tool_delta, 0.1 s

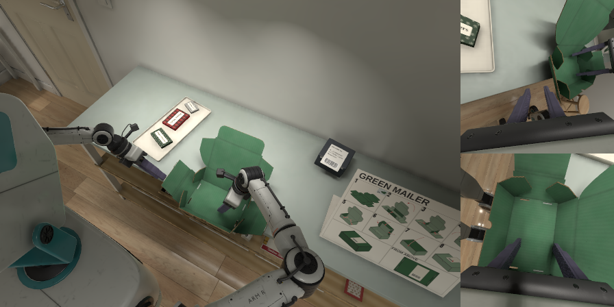R 2 942 426, -28 95 14, 44 0 90, 85. L -262 907 510, 58 80 -15, 69 -57 -44, 36. Base. Camera 1776, 1 83 56, 100 -2 0

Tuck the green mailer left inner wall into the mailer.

R501495456500496501503 L525481517499505503500 B500500500
